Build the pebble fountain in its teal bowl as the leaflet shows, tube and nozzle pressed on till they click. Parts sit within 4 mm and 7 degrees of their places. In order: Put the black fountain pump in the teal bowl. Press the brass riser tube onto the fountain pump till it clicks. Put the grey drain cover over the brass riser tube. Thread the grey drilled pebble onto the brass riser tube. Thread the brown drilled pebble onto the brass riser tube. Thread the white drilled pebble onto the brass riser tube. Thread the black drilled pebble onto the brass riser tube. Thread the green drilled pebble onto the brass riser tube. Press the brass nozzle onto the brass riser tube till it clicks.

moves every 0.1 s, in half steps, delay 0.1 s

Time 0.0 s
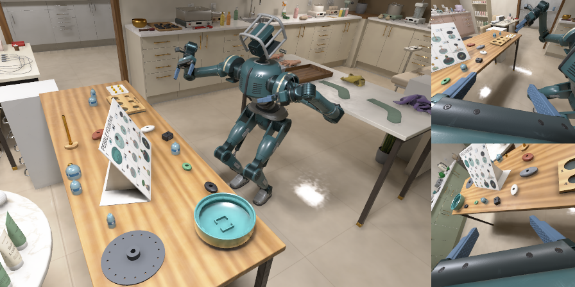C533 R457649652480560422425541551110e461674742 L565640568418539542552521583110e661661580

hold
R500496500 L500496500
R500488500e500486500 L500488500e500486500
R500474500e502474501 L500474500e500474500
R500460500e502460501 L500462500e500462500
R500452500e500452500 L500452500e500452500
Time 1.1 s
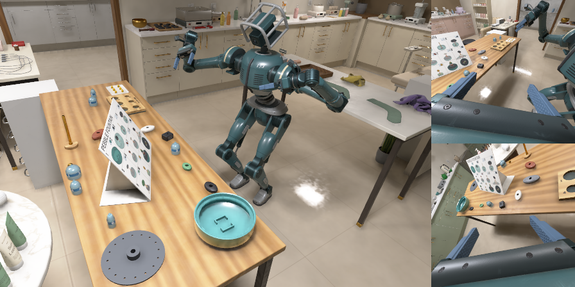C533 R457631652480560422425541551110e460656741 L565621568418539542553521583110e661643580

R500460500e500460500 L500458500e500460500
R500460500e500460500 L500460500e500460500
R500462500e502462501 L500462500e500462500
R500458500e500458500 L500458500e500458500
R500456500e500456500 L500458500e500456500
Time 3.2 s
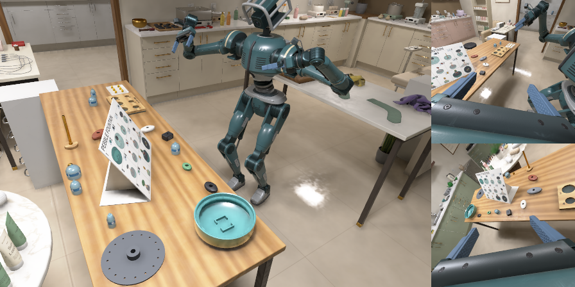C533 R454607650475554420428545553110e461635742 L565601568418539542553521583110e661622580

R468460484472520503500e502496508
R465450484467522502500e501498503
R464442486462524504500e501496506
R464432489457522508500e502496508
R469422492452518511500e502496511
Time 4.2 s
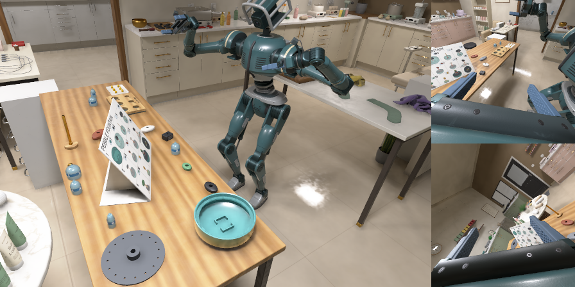C533 R442572645449482416432568527110e462632746 L565601568418539542553521583110e661622580

R558418507455480532500e503496509
R576430504460474536500e502496511
R594448502470466538500e503494514
R608470499481460540500e503494509
R617496493494458542500e503496514
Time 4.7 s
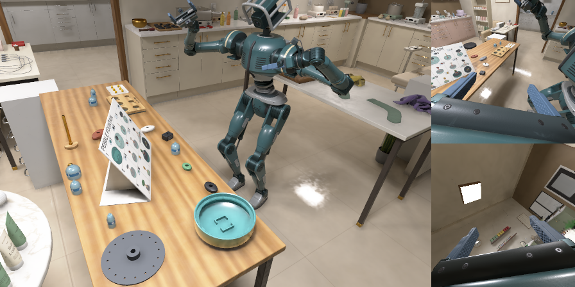C533 R458554646475444421414551491110e462631749 L565601568418539542553521583110e661622580

R619524487506456542500e502498511
R616548483517456543500e502494508
R606574481529462540500e503494507
R590594480540468538500e502494508
R571610480548476536500e501494506
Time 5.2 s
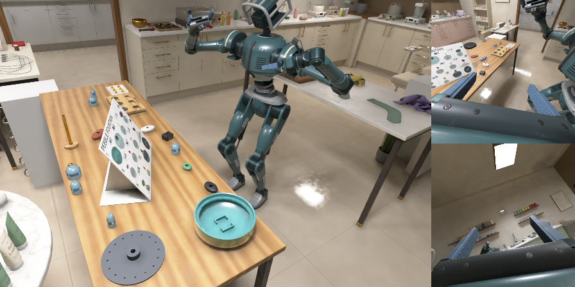C533 R491565643531455416412519457110e463629752 L565601568418539542552521583110e661621580

R546620480553484532500e501492506
R523622484557494530500e499492504
R499622487559506527500e499492502
R475614491557516523500e498494499
R454604496553526518500e500492500
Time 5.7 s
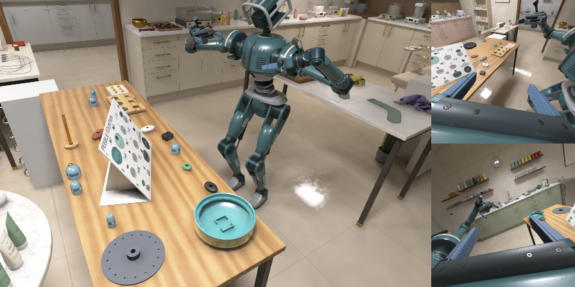C533 R498596639542510410410517460110e463628752 L565601568418539542553521583110e661621580

R440592504548534517500e500492500
R430580509542540516500e500496500
R423566512537544512500e498492499
R418552516531546511500e498494496
R416538522527548510500e497498498
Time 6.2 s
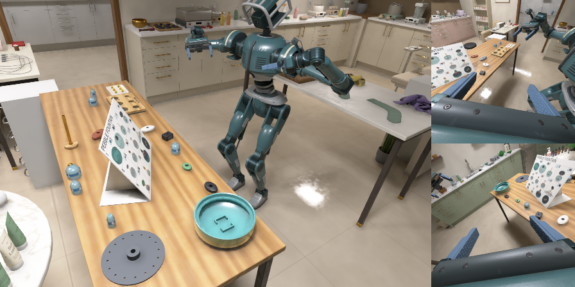C533 R481618640508549413401514499110e463626753 L565601568418539542553521583110e661621580

R421528525521546509500e498498496
R428518527514544507500e499496502
R435510527510542507500e498498499
R442504526507538507500
R453500524504534505500
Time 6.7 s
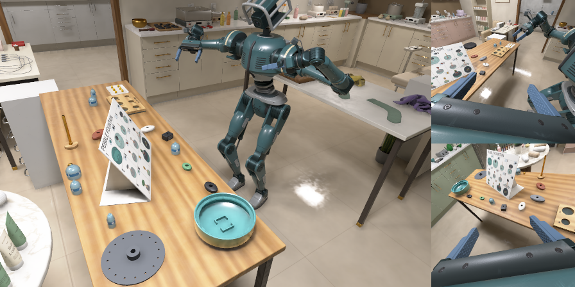C533 R463623647474560425407505536110e463625753 L565601568418539542553521583110e661621580

R461498522501528506500
R469498518499522504500
R478500512501516503500
R488500507
hold
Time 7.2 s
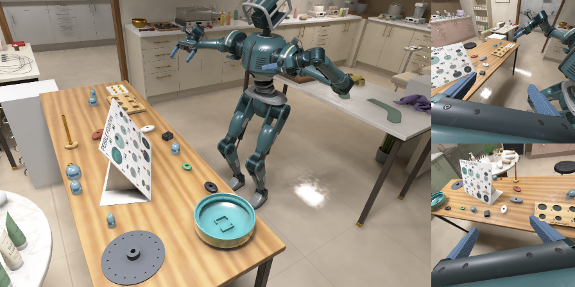C533 R453623652454560435418500557110e463625753 L565601568418539542553521583110e661621580

hold
R500500500
R500500500500502500500
L497502501
R500500500500500500500 L484514499501496498500
L469530496499490497500
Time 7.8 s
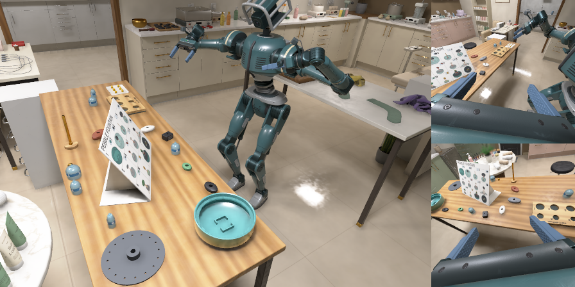C533 R452623652453560435419500558110e463625752 L564601568418539542552521583110e661621580

L448546495502480494500
L435556493503472492500
L436554492503466492500
L444548490503466492500
L459538490503466492500
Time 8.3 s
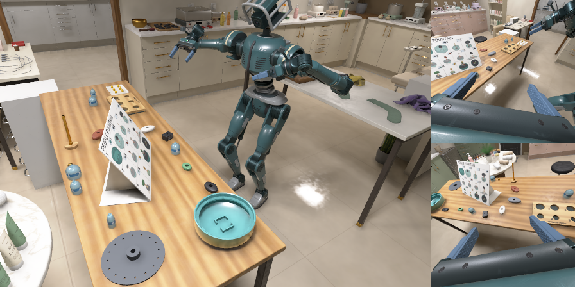C533 R452623652454560435419500558110e463625753 L550614567413544524534516593110e660622579

L466530490503466492500
L475524491505466492500
L481518492505466492500
L487512494504466493500
L494508494506464494500
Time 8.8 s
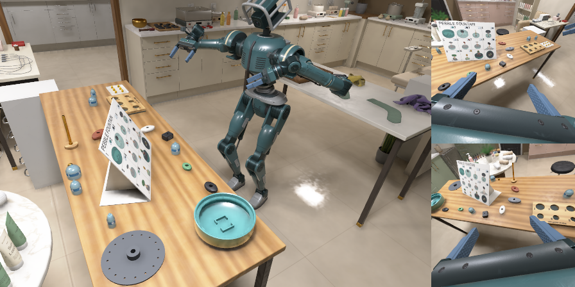C533 R452623652454560435419500558110e463625753 L543621564413550499505511599110e658623578

L497506493506464494500
L500504493506466494500
L500504493508466496500
L500504493509466494500
L499504494508466496500
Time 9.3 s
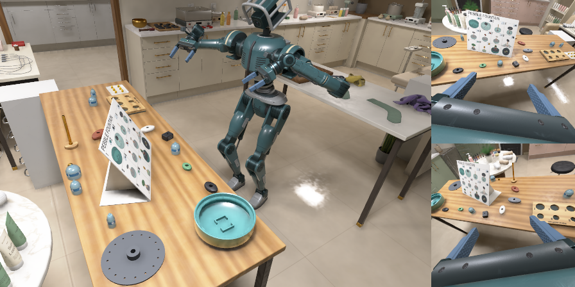C533 R452623652454560435419500558110e463625753 L542622563420554476475505597110e653625575

L499504494508466496500
L502504494508466496500
L502502494507468497500
L499502497504476498500
L501500498504484498500
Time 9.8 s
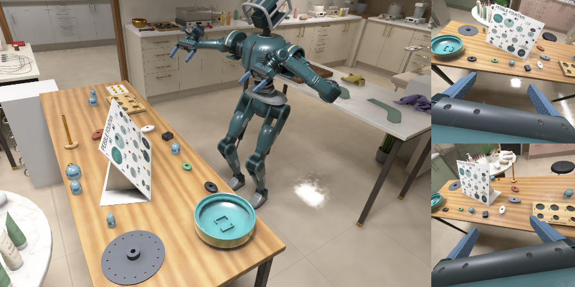C533 R452623652454560435419500558110e463625753 L542623561432559457447501585110e642629570

hold
hold
L500502500500500500500
hold
hold
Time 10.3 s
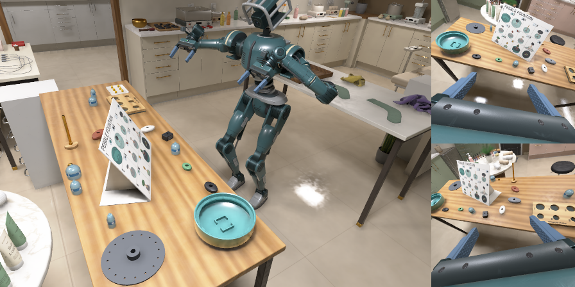C533 R452623652454560435419500558110e463625753 L542623561434560455443500582110e640629569

B504500500
B513500501
B524500502
B534501504
B543501504
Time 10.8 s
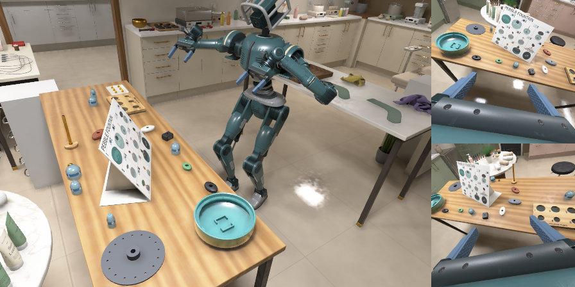C533 R448623647454560435418500558110e456625746 L538623556434560454443500582110e635629564

B550501505
B557501505
B562501506
B567501506
B569501507
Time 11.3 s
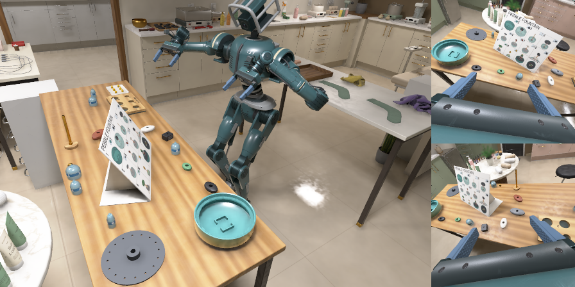C533 R429623623455560434417500556110e434625721 L521623534435560453441500581110e616629543

B570501507
B569501507
B568501506
B564501506
B559501505
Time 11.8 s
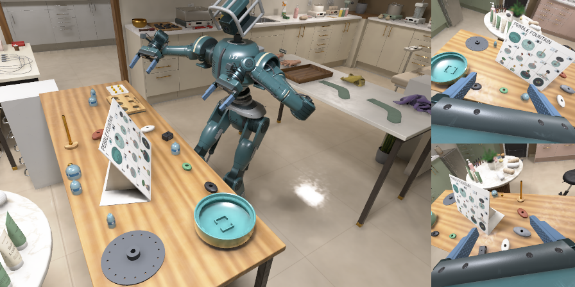C533 R405623593457560433416500554110e408625692 L499623507437560452439500580110e594629517

B552501505
B545501504
B536500504
B527500503
B517500502
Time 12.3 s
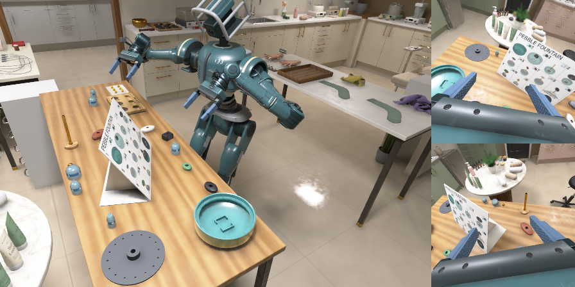C533 R390623574458560432415500553110e394625675 L485623489437560451438500579110e583629504

hold
hold
hold
hold
hold
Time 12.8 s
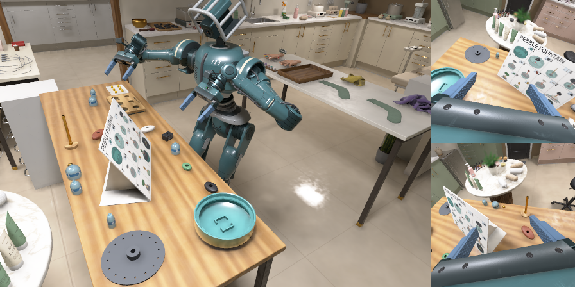C533 R388623571458560432415500552110e391625672 L483623486437560450438500578110e580629501

L492514516501508498464
L482528538502518497500
L470546560503526495500
L464558572504534493500
L463564581504538493500
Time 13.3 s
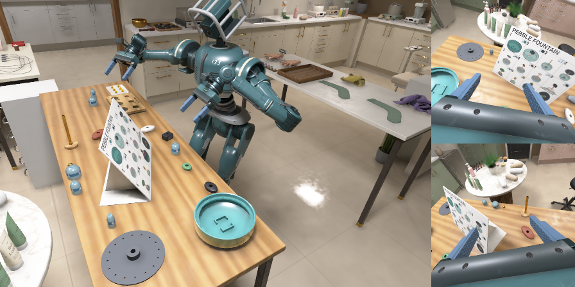C533 R387623571458560432415500552110e391625672 L479630495433563461449500586084e579633501

L465562582504538493500
L462562583503538492500
L463564581503538492500
L465564582503538492500
L465562582501538491500
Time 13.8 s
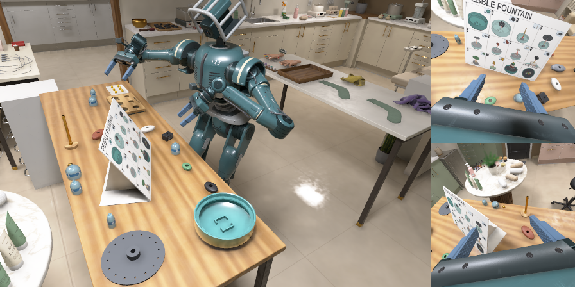C533 R387623571458560432415500552110e391625672 L469647516428569487482500598074e572642501

L465562582500538493500
L466562581500536493500
L467564579500536493500
L467564579501538491500
L469562580498538492500
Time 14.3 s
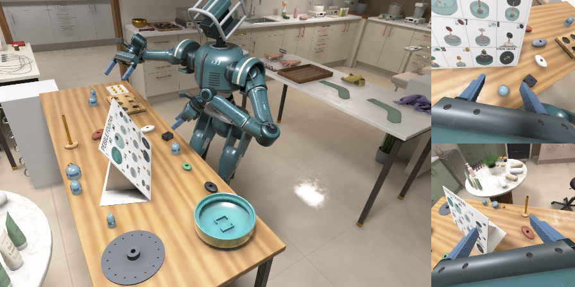C533 R387623571458560432415500552110e391625672 L460664538433574511516500599074e558653503

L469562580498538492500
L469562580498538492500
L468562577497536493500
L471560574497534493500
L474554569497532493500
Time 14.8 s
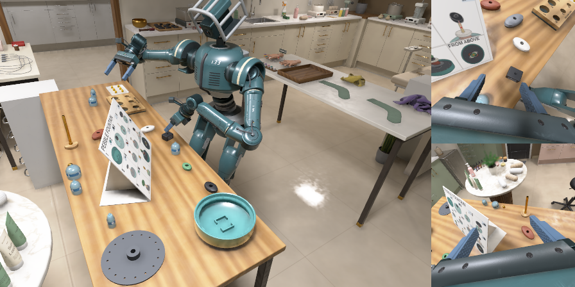C533 R387623571458560432415500553110e391625672 L452679557445578529546500589074e545660507

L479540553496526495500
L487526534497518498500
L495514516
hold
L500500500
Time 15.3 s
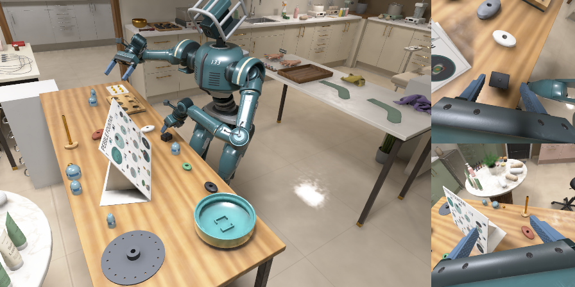C533 R387623571458560432415500552110e391625672 L447689569454581537563500578074e535664511

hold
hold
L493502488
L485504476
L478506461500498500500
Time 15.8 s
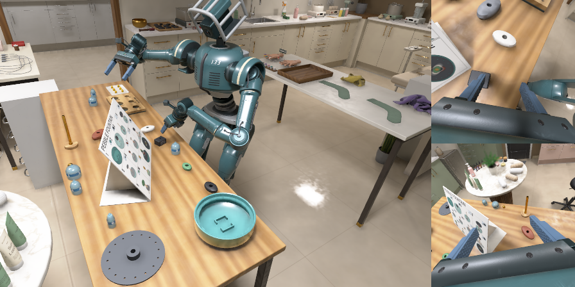C533 R387623571458560432415500552110e391625672 L447689568454581537562500578074e535664511

L475508457
L480508465
L487504477500498500500
L493502488
hold
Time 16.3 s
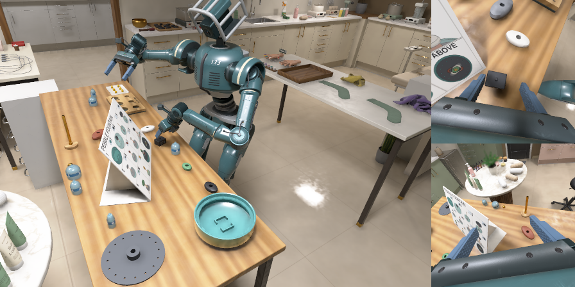C533 R387623571458560432415500552110e391625672 L442690559454581536561500579074e535662510

hold
L500500500
L498500499
L490508501
L480516501
L479530503
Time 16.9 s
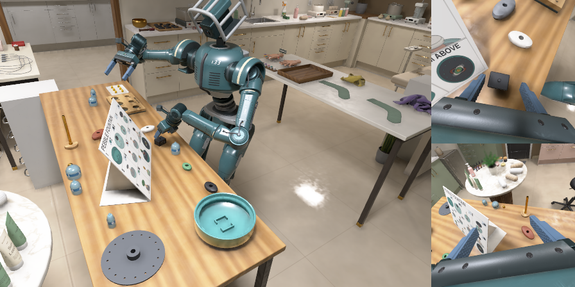C533 R387623571458560432415500552110e391625672 L439692559453581536561500579074e533662511

L482536502
L489534502
L494524501
L500514500
L500504500
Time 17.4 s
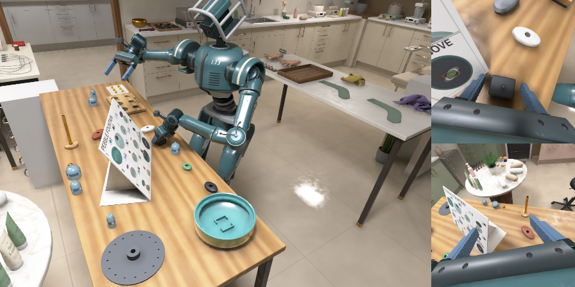C533 R387623571458560432415500552110e391625672 L437699559453581536561500579074e532665513

hold
L500500500500500500460
L500500500500500500460
L500500500500500500460
L500500500500500500460
